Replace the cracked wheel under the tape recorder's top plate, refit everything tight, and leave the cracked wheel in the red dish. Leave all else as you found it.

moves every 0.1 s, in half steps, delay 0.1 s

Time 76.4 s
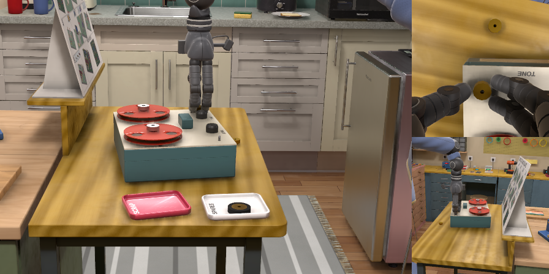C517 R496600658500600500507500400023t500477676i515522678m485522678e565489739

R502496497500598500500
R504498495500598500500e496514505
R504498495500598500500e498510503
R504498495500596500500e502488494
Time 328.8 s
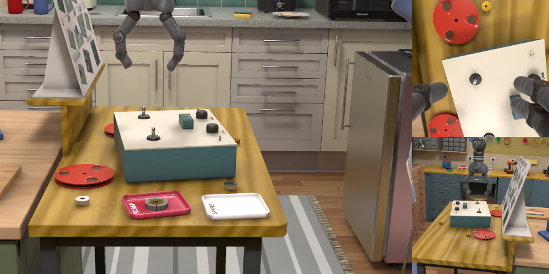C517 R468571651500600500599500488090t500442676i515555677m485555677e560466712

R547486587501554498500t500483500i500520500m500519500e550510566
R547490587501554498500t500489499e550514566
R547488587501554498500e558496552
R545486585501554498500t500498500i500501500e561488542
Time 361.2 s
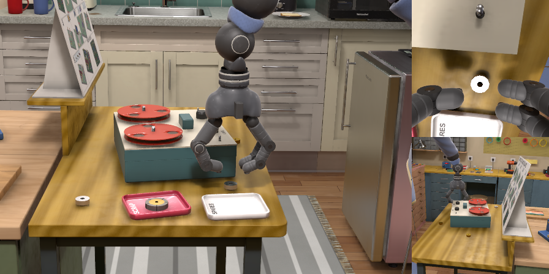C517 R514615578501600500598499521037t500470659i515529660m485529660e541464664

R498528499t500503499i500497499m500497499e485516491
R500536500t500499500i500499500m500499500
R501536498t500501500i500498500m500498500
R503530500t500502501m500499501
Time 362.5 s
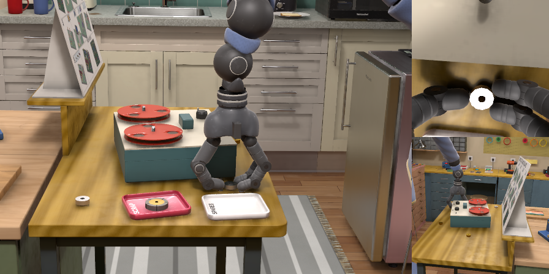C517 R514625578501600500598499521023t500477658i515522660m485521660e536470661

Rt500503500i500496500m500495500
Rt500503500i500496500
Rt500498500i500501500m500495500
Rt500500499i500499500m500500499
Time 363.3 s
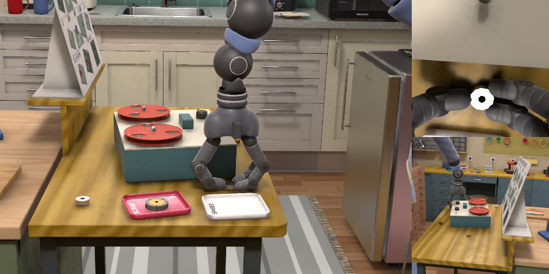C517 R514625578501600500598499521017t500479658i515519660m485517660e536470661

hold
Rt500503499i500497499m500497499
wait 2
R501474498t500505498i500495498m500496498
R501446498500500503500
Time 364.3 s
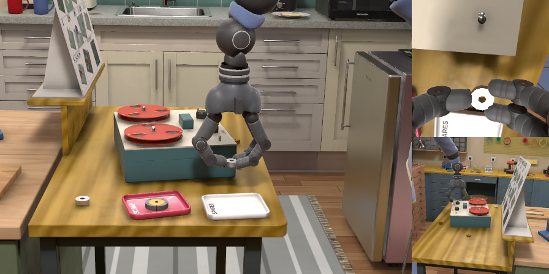C517 R514610578499600500598501522015t500480658i515518660m485516659e544460665

R489394511500452500500t500507497m500494498e565440517
R478406529500442500500i500494497e564446522
R460434552500438500500e549464528
R444466573501436498500e531480529
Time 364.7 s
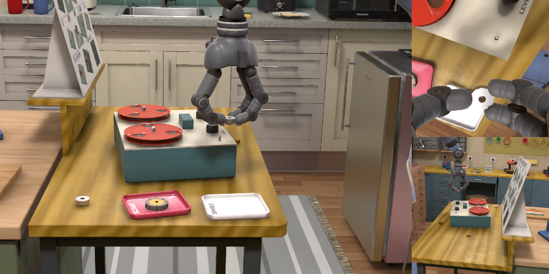C517 R512588581499600500586501552014t500480658i515517660m485516660e559447669

R435488584501436498500e519490527
R434496583500436500500e512498527
R435498584502436501500e496516542
R435496584502436501500e483532558
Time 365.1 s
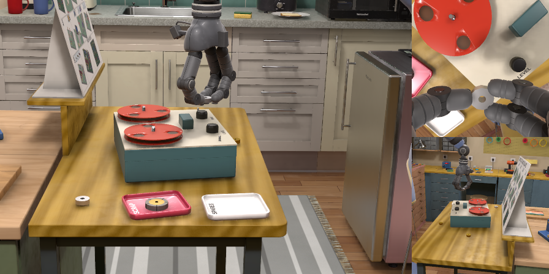C517 R499584598500600499553500585014t500480658i515517660m485516660e564444675

R434498586502436501500e472548569
R434500586502436501500e474546563
R435500584502438501500e475548559
R437498583502438501500e475550556
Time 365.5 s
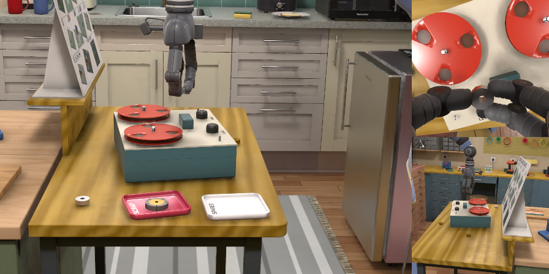C517 R484584616500600499510501600014t500480658i515517660m485516660e560452688

R438498578502436501500e475548549
R442498572502436501500e480536533
R455498559502436501500
R465500546502438501500
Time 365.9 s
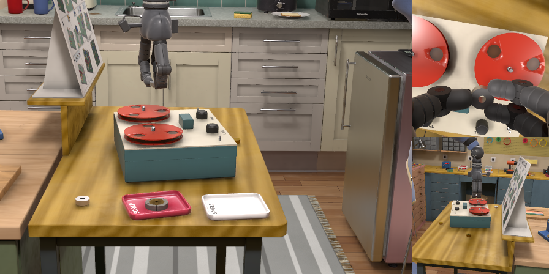C517 R471584633500600499465501594014t500480658i515517660m485516660e556461698

R477500530502452501500
R484502518502470501500
R494502508502486501500
hold
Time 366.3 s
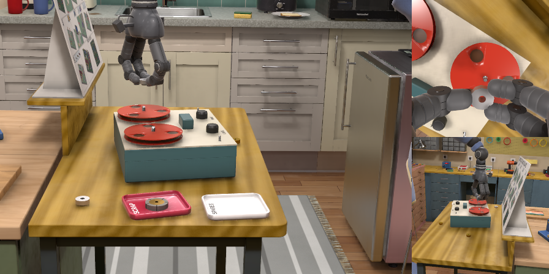C517 R465585641501600499435501576014t500480658i515517660m485516660e556460697

R502498497
hold
hold
hold
R501516498
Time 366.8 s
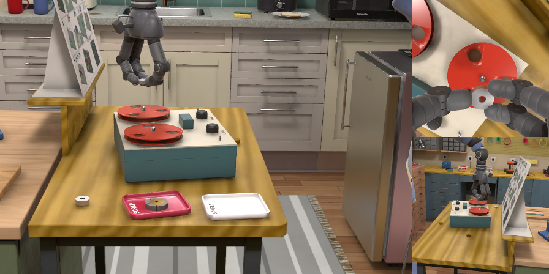C517 R465585642500600500434500575014t500480658i515517660m485516660e556460697

R500534500
R500546500
R501542498
R504534498
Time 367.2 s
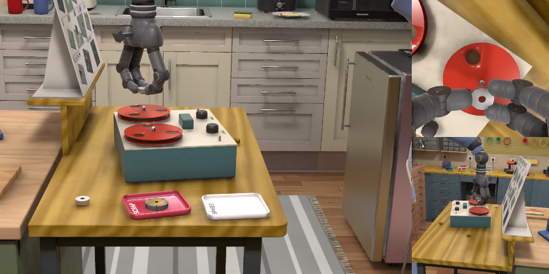C517 R464591642500600500434500575014t500480658i515517660m485516660e554463698

R504522498
R502508497
R502500497
hold
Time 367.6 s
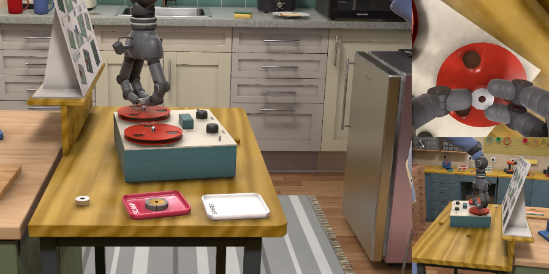C517 R465597642500600500434500575014t500480658i515517660m485516660e551466699

hold
R501498498
R501502498
R501506498
R501508498
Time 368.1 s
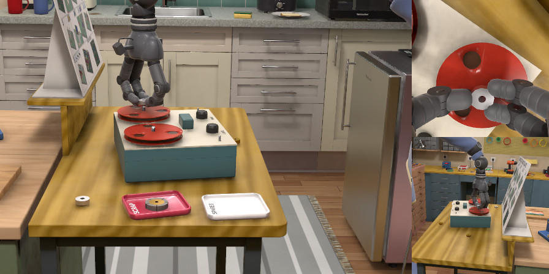C517 R465598642500600500434500575014t500480658i515517660m485516660e551466699

R502508497
R502506497
R502506497
R502506497
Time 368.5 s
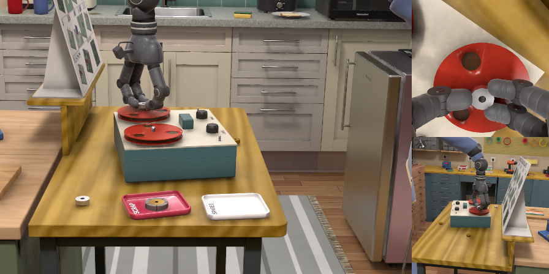C517 R465600642500600500434500575014t500480658i515517660m485516660e551467699

R502506497
R501496498
R501496498
hold
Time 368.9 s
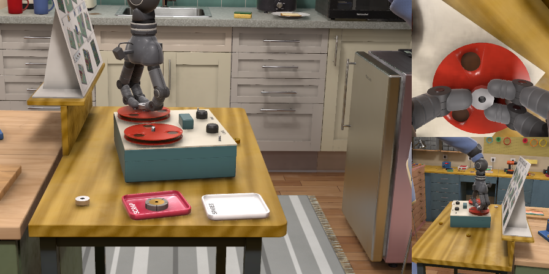C517 R465600642500600500434500575014t500480658i515517659m485516660e550468699

hold
hold
R501498496500542500500e483544532
R499498494500584500500
R498498496500604500500m500493497
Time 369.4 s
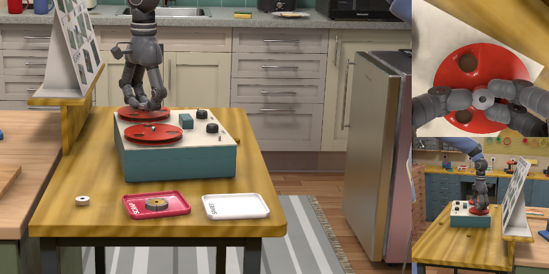C517 R465600642500600500450500586014t500480658i515517659m485516660e549470702

R498498496502606501500t500507496i500494498m500494497
R498498496502606501500
R497498498500606500500
R497498498500602500500e485532513
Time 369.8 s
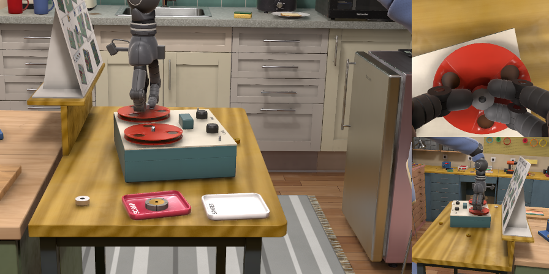C517 R464600642500600500522500598014t500480658i515517660m485516660e546479708

R497498498500596500500e490516503
R497496498500592500500
R497496500500596500500
R497498500500602500500e487530513
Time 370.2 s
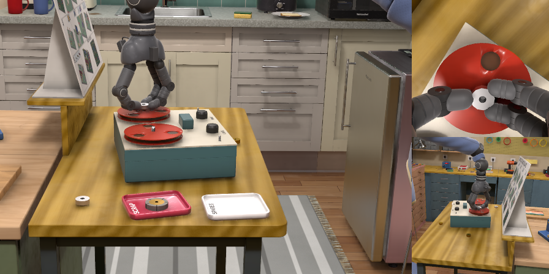C517 R464600642500600500579500561014t500480658i515517660m485516660e545484711

R499498502500606500500
R499496502500606500500
R499498502500604500500
R499496502502602501500e491526508
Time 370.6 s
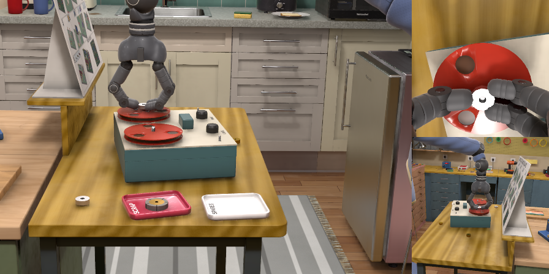C517 R463600642500600499600500491014t500480658i515517660m485516660e543490714

R502496501502602501500
R502496501500602500500
R502496501500602500500e491526508
R502496501500600500500
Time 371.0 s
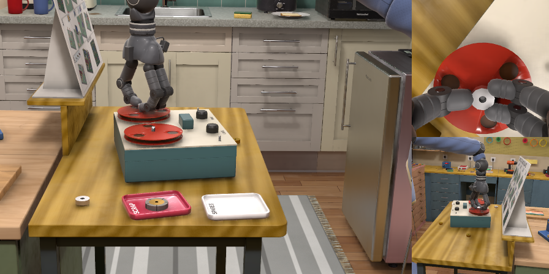C517 R464600643500600500568500426014t500481658i515518660m485516660e542495717

R503496500500598500500
R503496500500596500500e498510503
R503496500500594500500
R504496498500592500500e502488494
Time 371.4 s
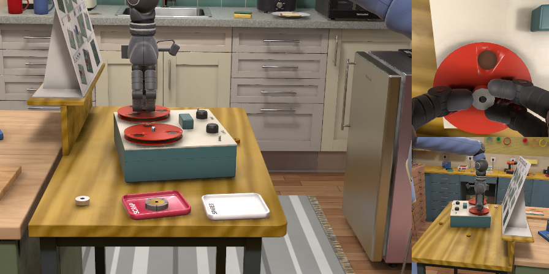C517 R464600643500600500503500400014t500480658i515518660m485516660e541499718

R504496498500592500500e502486494
R504496498502594501500
R504496498500596500500t500507497i500493496e494520505
R502496497500598500500e497502498
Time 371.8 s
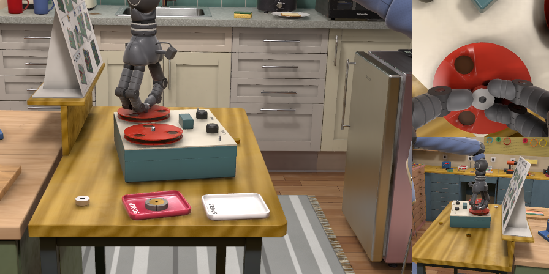C517 R464600643500600500440500420014t500480658i515517660m485516660e541497718

R504496495500596500500e500488493
R504496495500592500500
R504496495500594500500e495518504
R501496496500596500500
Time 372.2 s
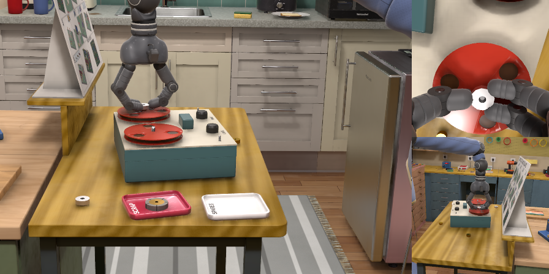C517 R465600643500600500403500476014t500480658i515517659m485516660e541497718

R501496496502568501500
hold
hold
R502496497500500500500
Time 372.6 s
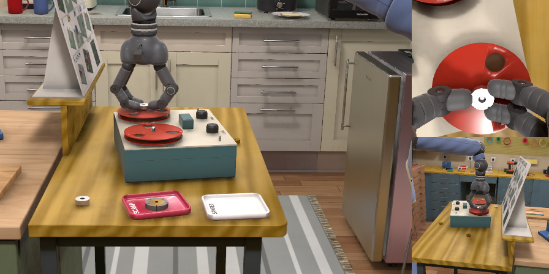C517 R465600642500600500401500515014t500480658i515517659m485516660e541500719

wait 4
R502496497500496500500t500504498i500496498m500496498e501490496
R502496497500494500500t500501500i500499500m500499500e503482492
R502496497500494500500t500499500i500501500m500501500e502488494
R501496498500486500500t500497500i500502500m500502500e500498497
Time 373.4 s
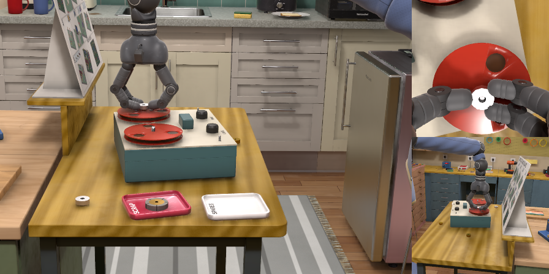C517 R465600642500600500401500513015t500480659i515518660m485516660e541498718

R501496498500454500500t500496499i500503499m500503499
R501496498500420500500t500495500i500505500m500506500e503484492
R500496500500402500500m500507500
R502496501500398500500t500499500m500506500e506478492
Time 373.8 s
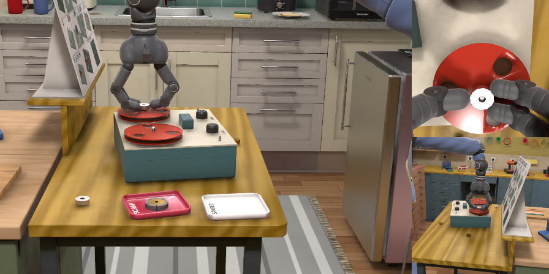C517 R465600642500600500402500482022t500476658i515521660m485520660e542495717

R502498501500398500500m500502500
R500496500500398500500e506478489
R498498499500398500500m500499500
R498496499500398500500e505478486
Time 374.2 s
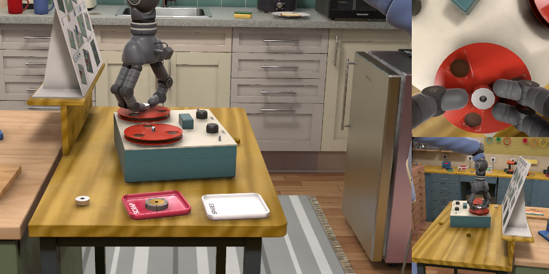C517 R464600643500600500440500420027t500474658i515524660m485525660e543490715

R500498497500398500500
R501498498500398500500e505476484
R500496497500398500500
R500498497500398500500e506474482
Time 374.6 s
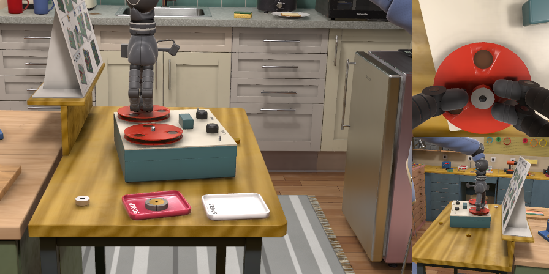C517 R464600643500600500510500400027t500475658i515524660m485524660e545485712

R500498497500398500500
R500496497500398500500e506474479
R499496494499398502500
R499496494500398500500e507472475
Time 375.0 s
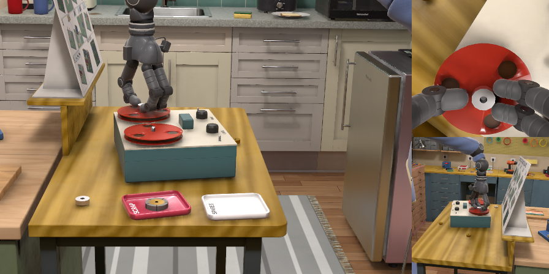C517 R463600643500600500574500433027t500475658i515524660m485524660e546478707

R501498496500396500500
R501496496500394500500e508470470
R504498495500394500500
R504496495500394500500e507470468
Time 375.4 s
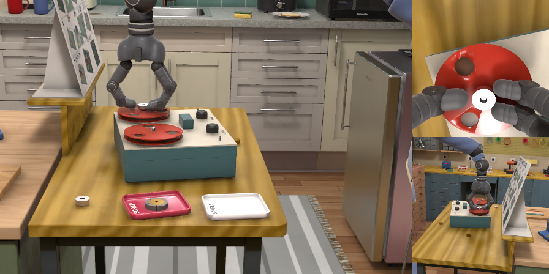C517 R463600642500600500600500502027t500475658i515524660m485524660e548472702

R502498497500394500500
R502496497499394502500e508470466
R504498495499392502500
R505496496500392500500
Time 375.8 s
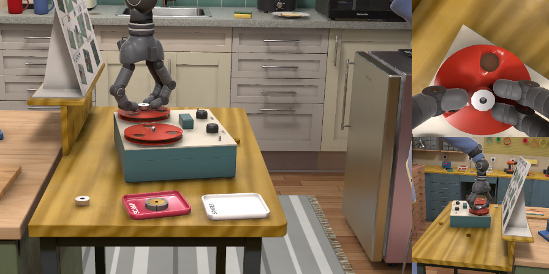C517 R463600642500600500570500572027t500475658i515524660m485524660e551465695

R505498496500394500500e508474460
R502496497500396500500
R504498498500398500500
R504498498498400499500e504486475
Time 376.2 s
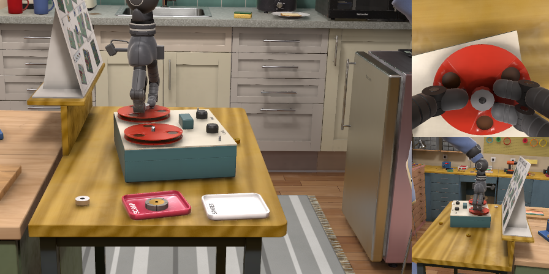C517 R464600642500600500500500600027t500475658i515524660m485524660e554458686

R506500499498402499500e499496492
R504498501500402500500e496504502
R503498500500424500500
R501498498500462500500
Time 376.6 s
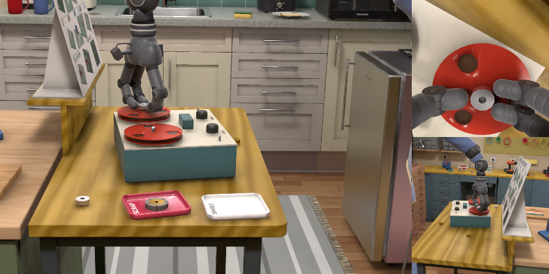C517 R465601642500600500434500575027t500475658i515524660m485524660e555455683

hold
hold
hold
R502498497500502500500t500505500i500495500m500495500e491514518
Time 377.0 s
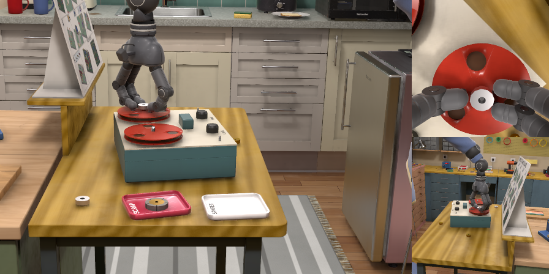C517 R464601642500600500422500563027t500475658i515524660m485524660e555455682

R502498497500506500500e489520527
R501498498500508500500i500495500m500495500e489522527
R501498498500508500500t500498500i500495500m500495500e490520523
R502498497502508501500i500495500m500499500e489520521
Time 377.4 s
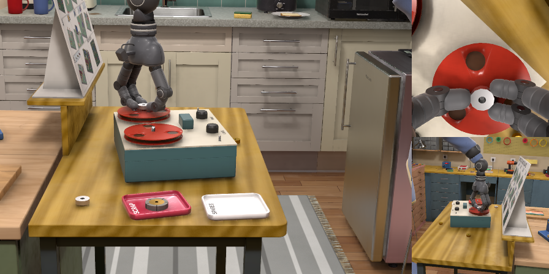C517 R465601642500600500424500565019t500478658i515520660m485520660e554457686

R501498496502514501500t500501499i500499499e489522521
R501498496500548500500t500505498i500498498m500498498
R501498496500584500500t500507497i500495497m500495497
R500498497500604500500t500506497m500494497
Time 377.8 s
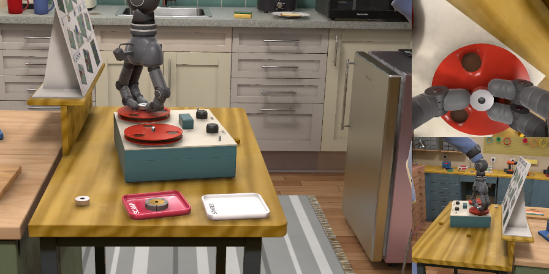C517 R464601642500600500437500577018t500478658i515518660m485519660e553461691

R500496497500608500500t500506498i500494498m500493498
R500496497500608500500e482536529
R500496497502608501500t500506498i500494498
R498496496503608500500t500507497
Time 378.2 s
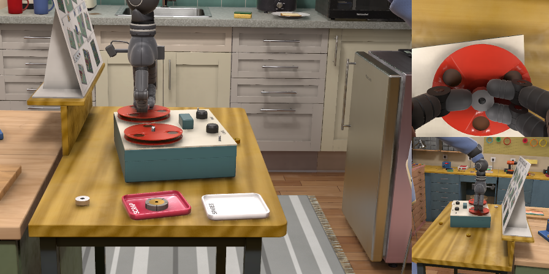C517 R464601642500600499508501600014t500480658i515516659m485517659e550468699

R498498499500606500500
R498498499500604500500e486538525
R498498499500602500500
R498498499500602500500
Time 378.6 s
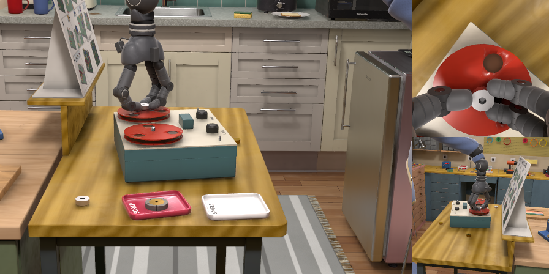C517 R464601642500600500575500566014t500480658i515516660m485517660e547475705

R500498500500604500500e487536520
R500498500501604498500
R500498500503604500500
R500498500502604501500e487534517
